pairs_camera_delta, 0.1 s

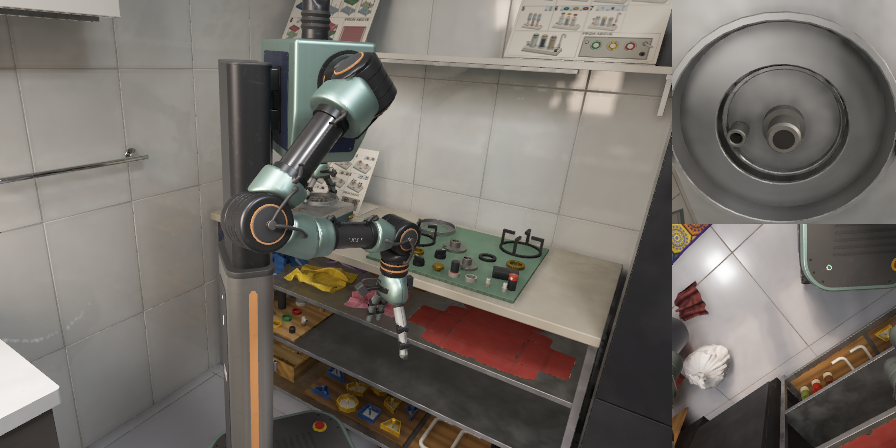R 116 240 1045, -4 94 34, -34 -34 88, 126, tips 0 -75 146, 12 74 147, -12 74 147. L -66 -108 1937, -4 94 34, -71 21 -67, 126, tips 0 77 144, 12 -78 145, -12 -77 145. Base. Camera 1446, 5 -94 -34

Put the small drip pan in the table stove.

R: position x=+0 y=+0 z=+0 index index_x=+0 index_y=+0 index_z=+0 middle middle_x=+0 middle_y=+0 middle_z=+0 | L: position x=+0 y=+3 z=+1 grip=-3 thumb thumb_x=+0 thumb_y=-15 thumb_z=+5 index index_x=+0 index_y=+9 index_z=+3 middle middle_x=+0 middle_y=+11 middle_z=+4 | base forward=+0 left=+0 turn_left=+0.0
